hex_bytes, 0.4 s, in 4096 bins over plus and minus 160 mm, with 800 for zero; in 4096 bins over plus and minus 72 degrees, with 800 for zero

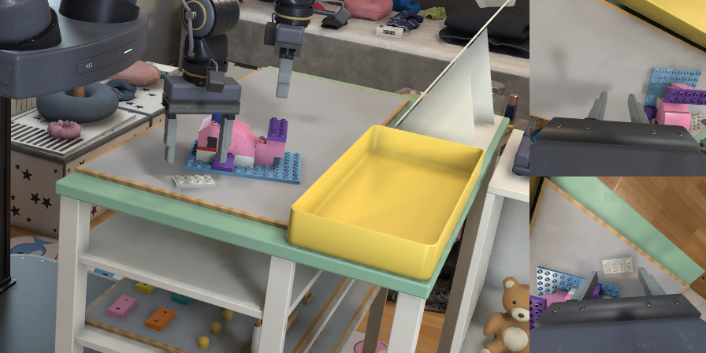R -49 488 1293, 0 100 0, -95 0 -32, 74. L 86 437 1551, 0 100 0, -8 0 -100, 37. Base. Camera 545, 4 37 93, 99 -12 0

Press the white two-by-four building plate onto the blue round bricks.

80080080080080080054B8F2675959800800800A8B800800800
